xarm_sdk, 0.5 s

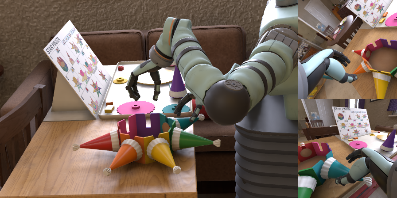R 340 56 69, 46 54 -70, 76 -65 0, 59, tips 12 4 105, 17 77 106, 3 74 106. L 395 279 223, 0 0 -100, -100 5 0, 36, tips 13 -15 105, 18 -64 105, 3 -64 105. Base. Camera 39 1453 716, 26 -89 -38, -96 -26 -7
right.set_servo_cartesian([339.5, 55.8, 68.7, 179.9, -45.2, 49.9])
right.set_gripper_position(623)
right.move_thumb(12.1, 3.9, 105.0)
right.move_index(17.3, 77.0, 105.6)
right.move_middle(3.5, 74.2, 105.6)
left.set_servo_cartesian([394.6, 279.4, 222.7, -179.9, -0.2, -93.0])
left.set_gripper_position(384)
left.move_thumb(12.8, -14.8, 104.6)
left.move_index(18.1, -63.9, 105.0)
left.move_middle(3.3, -63.8, 105.2)
base.move(0.0, 0.0, 0.0)

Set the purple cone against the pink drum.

right.set_servo_cartesian([399.9, 37.3, 139.6, 165.6, -38.4, 72.8])
right.set_gripper_position(850)
right.move_thumb(13.1, -9.1, 104.0)
right.move_index(17.3, 88.2, 104.6)
right.move_middle(3.5, 88.2, 105.6)
left.set_servo_cartesian([394.8, 279.1, 222.7, -179.9, -0.1, -93.0])
left.move_thumb(12.6, -14.2, 104.6)
left.move_middle(3.6, -63.3, 105.1)
